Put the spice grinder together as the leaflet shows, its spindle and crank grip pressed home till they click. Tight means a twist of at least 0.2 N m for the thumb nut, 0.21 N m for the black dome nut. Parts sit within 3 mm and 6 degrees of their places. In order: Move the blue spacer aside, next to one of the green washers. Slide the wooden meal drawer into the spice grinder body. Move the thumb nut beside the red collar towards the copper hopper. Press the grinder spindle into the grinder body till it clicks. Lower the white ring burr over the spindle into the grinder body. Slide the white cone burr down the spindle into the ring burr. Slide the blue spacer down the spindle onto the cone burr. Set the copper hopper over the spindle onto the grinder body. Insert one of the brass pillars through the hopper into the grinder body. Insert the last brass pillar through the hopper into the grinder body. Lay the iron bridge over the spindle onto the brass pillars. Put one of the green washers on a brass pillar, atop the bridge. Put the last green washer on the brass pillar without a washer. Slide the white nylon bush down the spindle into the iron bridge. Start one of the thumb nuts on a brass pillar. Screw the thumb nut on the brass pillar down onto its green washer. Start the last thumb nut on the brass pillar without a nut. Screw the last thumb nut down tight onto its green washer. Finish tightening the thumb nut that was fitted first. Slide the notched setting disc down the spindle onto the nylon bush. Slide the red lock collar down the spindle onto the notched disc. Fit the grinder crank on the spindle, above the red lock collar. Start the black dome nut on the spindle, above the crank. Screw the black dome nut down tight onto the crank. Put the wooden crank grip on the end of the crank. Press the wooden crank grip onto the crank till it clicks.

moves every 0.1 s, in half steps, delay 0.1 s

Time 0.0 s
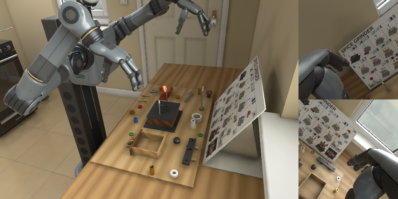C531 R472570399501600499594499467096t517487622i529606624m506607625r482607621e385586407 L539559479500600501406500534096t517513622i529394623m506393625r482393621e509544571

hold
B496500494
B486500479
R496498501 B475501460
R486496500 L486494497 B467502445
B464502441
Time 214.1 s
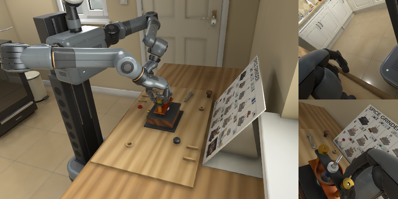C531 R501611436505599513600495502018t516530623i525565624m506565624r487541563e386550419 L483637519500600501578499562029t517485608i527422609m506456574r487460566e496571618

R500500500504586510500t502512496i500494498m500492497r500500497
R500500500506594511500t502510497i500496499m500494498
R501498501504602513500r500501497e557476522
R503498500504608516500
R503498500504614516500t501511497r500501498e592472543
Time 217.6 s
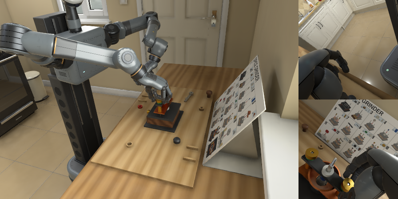C531 R501610437505599512600495497029t517524623i526569624m506570624r487540566e387545421 L483637519500600501578499562029t517485608i527422609m506456574r487460566e496571618

R499502496499422490500e512596465
R499500496499414490500e530590476
R499502496497406489500
R501500499497396489500
R501500501497406489500
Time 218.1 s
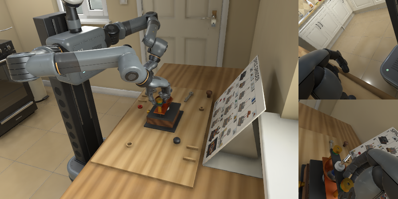C531 R501611436506599512578488562029t517524623i526569624m506570624r487540567e392562416 L483637519500600501578499562029t517485608i527422609m506456574r487460566e496571618

R500502503500446494500
hold
R497500500501498501500
hold
R500500500
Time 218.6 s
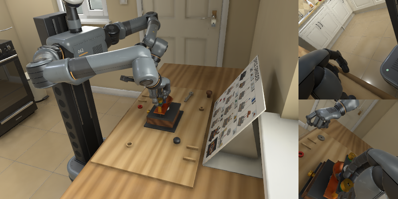C531 R501611436506599513544486589029t517524623i526569624m506570624r487540567e403569418 L483637519500600501578499562029t517485608i527422609m506456574r487460566e496571618

R500500500499502501500t500504500i500497500m500496500
R500500500501510501500i500496500
R499498499501530504500t500504500m500496500e470484493
R497500500503568508500t500502500i500501500m500499500
R499500501504594513500t501512497i500495499m500495498r500500498
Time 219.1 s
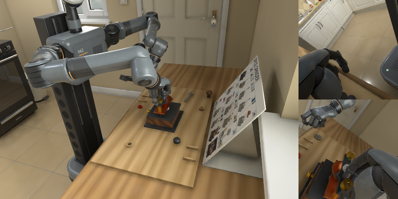C531 R501611435505599512558487580022t517528624i525567624m506566625r487540567e397565416 L483637519500600501578499562029t517485608i527422609m506456574r487460566e496571618

R497498503506594511500t502522493i499490497m500491496r500500497e434454496
R499498501504584510500t503521493i499489497m500489496e451440507
R500498503503580508500i499488497m500488496r500500497
R501496501503578508500t503517494i499489497m500490496r500500497
R501496501504576507500t502516495i499491498m500491497r500500497
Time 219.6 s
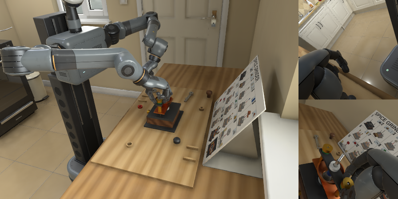C531 R501611436505599513599493512018t517531623i525565624m506565624r487540563e385553418 L483637519500600501578499562029t517485608i527422609m506456574r487460566e496571618

R500498503504578510500t502514496i499493498m500493498r500500497
R500498503503588511500t502513496m500494498
R501498501504598513500t502511497i500494498m500495498r500501497e544480515
R501498501506608514500t502510498i500495499
R503498500504614516500m500495499e585474533
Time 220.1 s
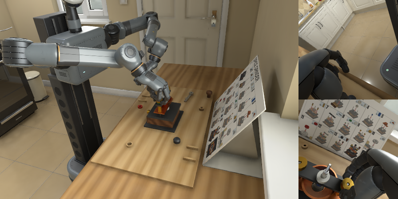C531 R501611436506599514577504437019t516530623i525565624m506565624r487541558e394548421 L483637519500600501578499562029t517485608i527422609m506456574r487460566e496571618

R503498500503618517500t502511497r500501499
R501498499504618518500t502510497i500497499m500496499e602484553
R501500499506618517500t502509497m500497499r500501499e599488562
R501498499506616517500t503508498i500499500m500498500
R500498500503580514500t503510498e564504546
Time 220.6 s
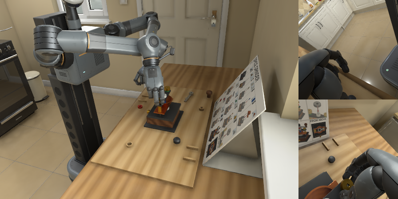C531 R502611436507599513480514403020t515528623i525564624m506565624r486542557e418545434 L483637519500600501578499562029t517485608i527422609m506456574r487460566e496571618

R499500501501532507500t503513497i500497500m500495499
Rt502511497m500494497
Rt502509498i500496499
Rt501507498i500497499m500496498
R500500500499494501500t500503499i500499499m500499500
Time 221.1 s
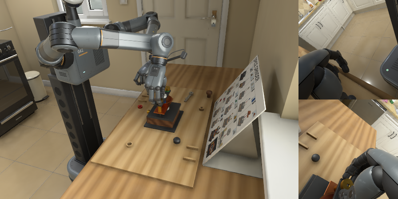C531 R502611436506599513456514411019t517529623i525565625m506565624r486543556e422545437 L483637519500600501578499562029t517485608i527422609m506456574r487460566e496571618

R500500500497484500500t499500500i500501500m500501501
R500500500493452496500t500499500i500501500m500502501
R499500501489414494500t500499500i500502500m500502500
R497500503487394496500t500498500i500503500m500503500e429488458
R497500503487388496500t500498500m500503500
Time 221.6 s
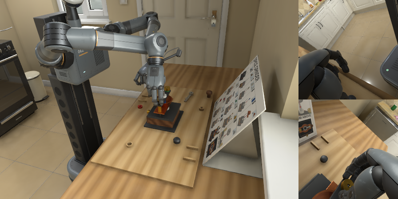C531 R502611436503600508500508400024t517527624i525567624m506568625r486543556e412543431 L483637519500600501578499562029t517485608i527422609m506456574r487460566e496571618

R496500504489386497500t500498500i500502500e418504458
R496502504489390500500
R499498501492424500500r500499504
R500498500497468500500r500499505
Rr500499505
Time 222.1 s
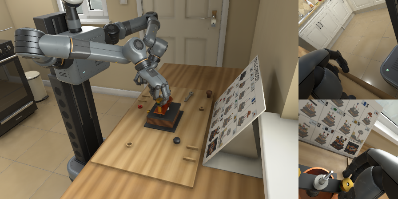C531 R501610436500600499575499434028t517525624i526570624m506570625r487542558e397545423 L483637519500600501578499562029t517485608i527422609m506456574r487460566e496571618

Rm500499499r500499505
Rr500499505
Rr500499504
R497500500
hold
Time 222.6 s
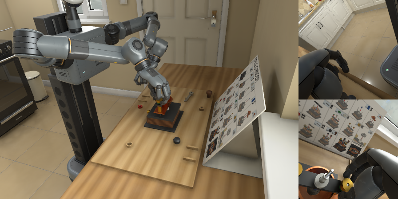C531 R501610436500600499576499435028t517525624i526570624m506569624r487540566e397545423 L483637519500600501578499562029t517485608i527422609m506456574r487460566e496571618

hold
R500498500t500501500i500499500m500499500
Rt500505500i500496500m500496500
hold
Rt500504500i500496500m500496500
Rt500499500i500501500m500498500
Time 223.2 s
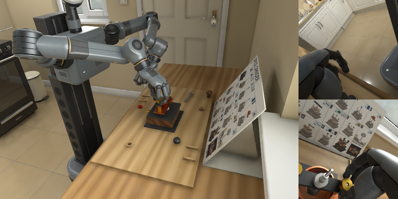C531 R501610436500600500576499435022t517528624i525567625m506566624r487540566e397545423 L483637519500600501578499562029t517485608i527422609m506456574r487460566e496571618

Rt501510497i500495498m500496498r500500499
Rt502524492i499489497m500490496r500500497
Rt503528490i499486496m500488495
R499500501500502500500t503523492i499488497m500490496r500500497
R500500500500530500500m500489496r500500497
R501500499500568500500r500500497e553484527
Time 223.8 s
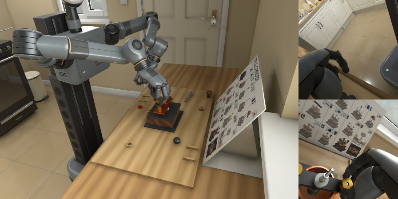C531 R501610437500600500570500429018t516531623i525567624m506564624r487540562e398545424 L483637519500600501578499562029t517485608i527422609m506456574r487460566e496571618

R503500500500590500500i499487496r500500497
R503500500497592500500t505525491i499486496r500500497
R501500499497564500500t506527489i499485495m500489495
Rr500501498
R500500497500506500500t508526490i499486496
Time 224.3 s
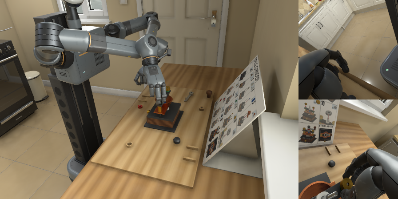C531 R501610437501600499517499401017t514531623i525565624m506564624r487540558e412543431 L483637520500600501578499562029t517485608i527422609m506456574r487460566e496571618

hold
Rt507522493i499489497m500491497r500501499
R500500497500494500500t502509498i500495499m500496499e496494501
R500500497500486500500t499500500i500500499m500501500r500499500
R499500499501462501500t499499500i500501500r500499501
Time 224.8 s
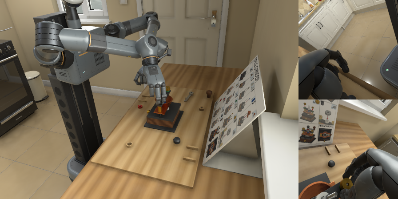C531 R501610437501600499521499402019t515529624i525566624m506564624r487542557e411542431 L483637520500600501578499562029t517485608i527422609m506456574r487460566e496571618

R500500500501434501500i500502500m500502500
R499500501501420501500t500499499i500502500m500502500e435506467
R497500500500418500500t500498499i500503500m500503500
R497500500501444499500i500502500
R500500500501476499500t500498500i500499500m500501500
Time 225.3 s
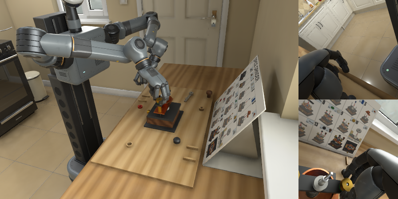C531 R501610436500600499574500433026t514527623i526570624m506568624r487541558e397545423 L483637519500600501578499562029t517485608i527422609m506456574r487460566e496571618

R501500501t501497501i500499500m500501500r500499504
Rt502498501r500499506
Rr500499506
Ri500501500r500500505
Rt501505500i500497500m500496500
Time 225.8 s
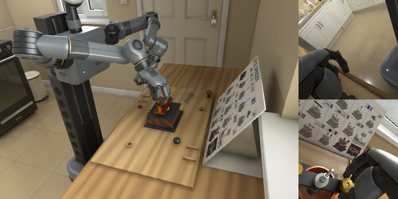C531 R501610437500600500576500435028t516524624i526569624m506569624r487540564e397545423 L483637519500600501578499562029t517485608i527422609m506456574r487460566e496571618

Ri500496500r500501502
Rt501505500m500496500
Rt500504500i500501500m500501500
Rt501510498i500495499m500496499r500500499
Rt502522492i499488497m500490496r500500497
Rt504532486i499481494m500483493
